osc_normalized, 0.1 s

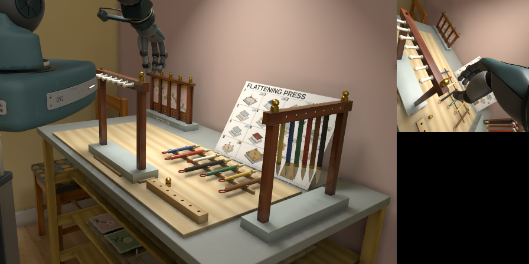R 205 426 342, 5 8 -100, 33 94 9, 28, tips 15 26 124, 24 69 125, 6 69 125. Base. Camera 424 -589 462, -8 96 -28, 99 10 5

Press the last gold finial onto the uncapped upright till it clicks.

[0.051, -0.026, -0.164, -0.013, 0.011, -0.031, 0.43, 0.000, 0.000, 0.000, 0.000, 0.000, 0.000, 0.000, 0.000, 0.000, 0.000, 0.000, 0.000]
